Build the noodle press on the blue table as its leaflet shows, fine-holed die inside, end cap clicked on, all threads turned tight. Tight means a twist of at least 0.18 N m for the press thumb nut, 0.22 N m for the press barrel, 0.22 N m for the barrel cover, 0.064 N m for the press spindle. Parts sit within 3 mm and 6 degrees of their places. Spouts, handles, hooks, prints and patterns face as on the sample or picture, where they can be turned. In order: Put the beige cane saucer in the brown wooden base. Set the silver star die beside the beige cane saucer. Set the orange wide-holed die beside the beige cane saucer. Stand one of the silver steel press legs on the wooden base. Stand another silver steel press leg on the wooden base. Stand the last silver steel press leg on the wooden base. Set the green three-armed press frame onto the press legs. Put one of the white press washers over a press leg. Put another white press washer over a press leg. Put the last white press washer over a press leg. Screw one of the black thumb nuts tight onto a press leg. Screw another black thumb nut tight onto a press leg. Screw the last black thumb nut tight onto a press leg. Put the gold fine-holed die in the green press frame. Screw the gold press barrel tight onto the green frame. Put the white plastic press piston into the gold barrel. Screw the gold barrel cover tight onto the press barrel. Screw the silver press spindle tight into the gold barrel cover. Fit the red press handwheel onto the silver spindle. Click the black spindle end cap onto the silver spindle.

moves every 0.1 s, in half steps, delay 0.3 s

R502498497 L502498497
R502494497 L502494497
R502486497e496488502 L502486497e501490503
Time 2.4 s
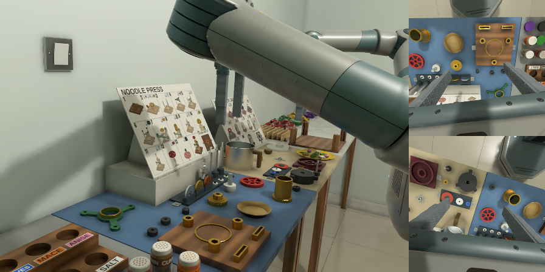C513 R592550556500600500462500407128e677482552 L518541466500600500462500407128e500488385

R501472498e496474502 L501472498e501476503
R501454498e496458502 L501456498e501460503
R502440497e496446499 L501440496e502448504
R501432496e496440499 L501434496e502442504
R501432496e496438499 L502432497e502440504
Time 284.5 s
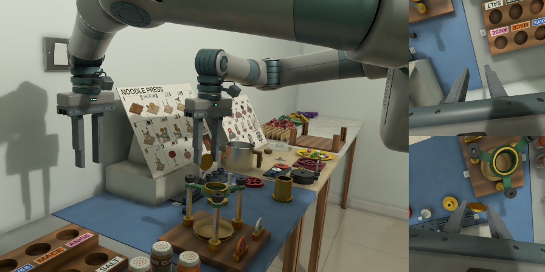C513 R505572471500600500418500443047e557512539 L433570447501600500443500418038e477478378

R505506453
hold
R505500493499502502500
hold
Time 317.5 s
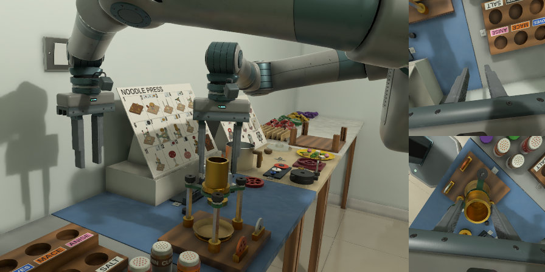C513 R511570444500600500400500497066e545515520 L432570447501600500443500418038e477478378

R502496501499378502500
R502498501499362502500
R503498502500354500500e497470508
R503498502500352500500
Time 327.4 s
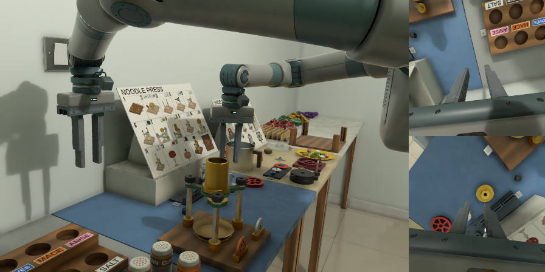C513 R523582505500600500401500487032e586511563 L433570447501600500443500418038e477478378

R518530570
R509516540
R506508519
hold
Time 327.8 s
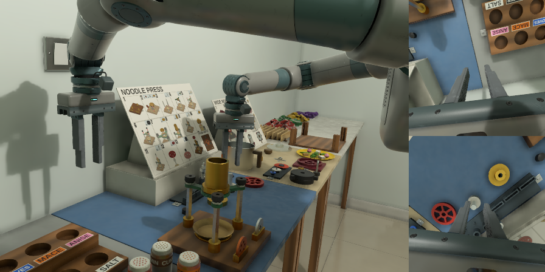C513 R528591526500600500402500483032e599512569 L433570448500600500443500418038e477478378

hold
hold
hold
hold
R499498497
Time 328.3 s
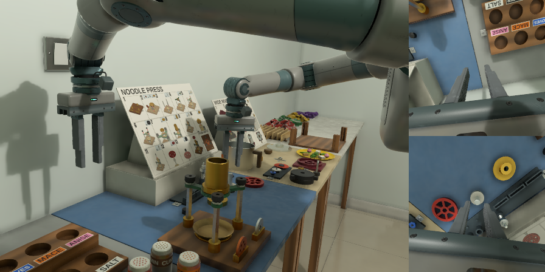C513 R529593530500600500402500482032e602513571 L433570447500600500443500418038e477478378

hold
R498498496
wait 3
R502502497
R502506497
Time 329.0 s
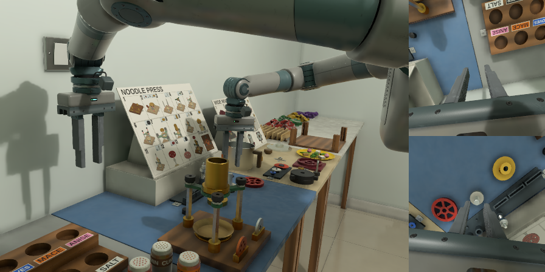C513 R528593529500600500402500482032e602513570 L433570447500600500443500418038e477478378

R504518498
R503526499
R501534498
R501534498
R502530497
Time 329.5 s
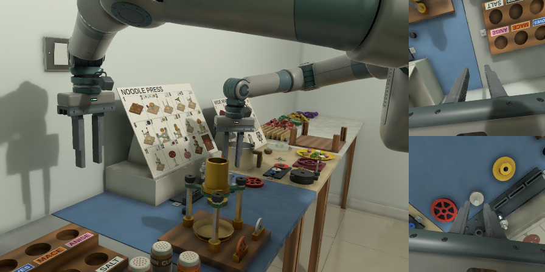C513 R528594529500600500402500482032e602513570 L433570447500600500443500418038e477478378

R502522497
hold
hold
hold
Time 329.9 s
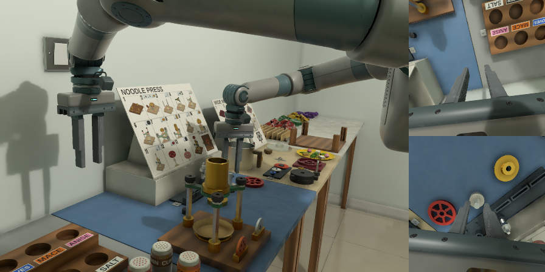C513 R528599529500600500402500482032e602516570 L433570447500600500443500418038e477478378

R501498498500500500468
hold
hold
hold
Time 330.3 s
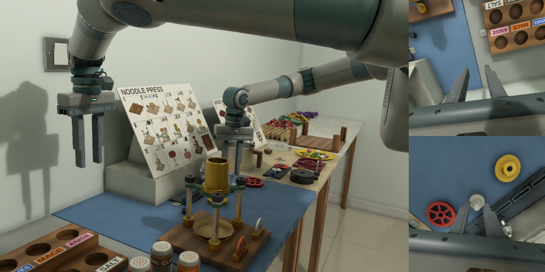C513 R528601529500600500402500482032e602517569 L433570447500600500443500418038e477478378

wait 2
R501480498
R500460493
R496434471e478468500
R491416443
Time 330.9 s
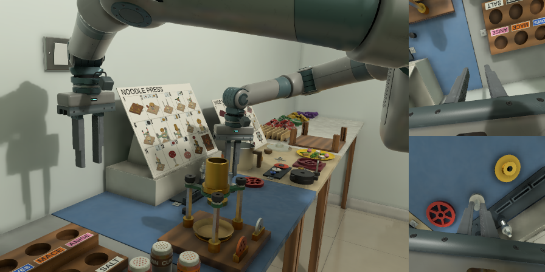C513 R528601529500600500402500482015e602517569 L433570447500600500443500418038e477478378

R485406415
R481402400
R481402390
R479404389
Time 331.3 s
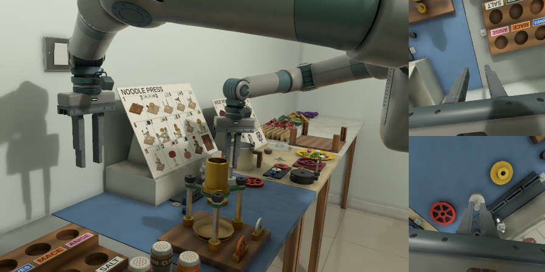C513 R528593526500600500402500482015e600514570 L433570448500600500443500418038e477478378

R480404387
R480404387e409458453
R480404387e408454447
R480404387e408448443
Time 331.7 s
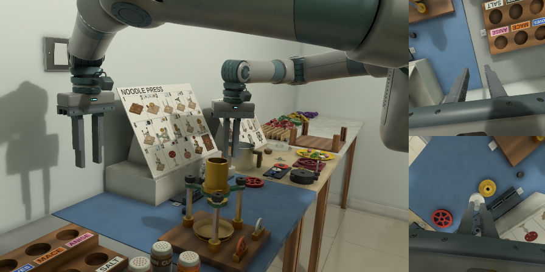C513 R524577508500600500402500482015e589508566 L433570447500600500443500418038e477478378

R480404387
R480404387
R480406387
R481412386
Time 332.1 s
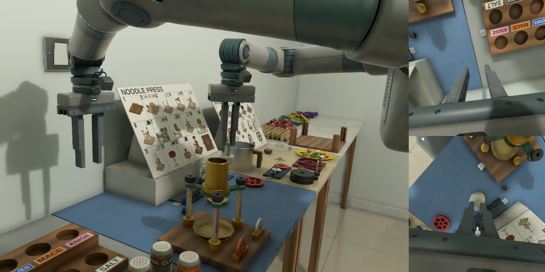C513 R520562491500600500402500482015e575502558 L433570447500600500443500418038e477478378

R479424382
R478440376
R478462372
R476478375
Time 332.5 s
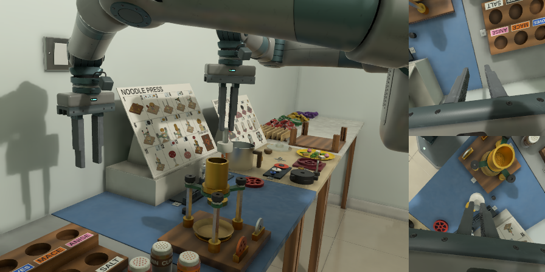C513 R517548474500600500402500482015e561493547 L433570447501600500443500418038e477478378

R483490394
R488496422
R494496455
hold
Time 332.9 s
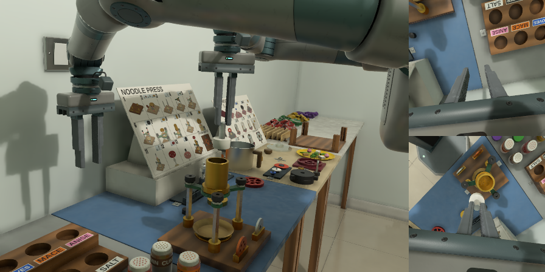C513 R514543457500600501402501482015e549488532 L433570447501600500443500418038e477478378

hold
R503498499
hold
hold
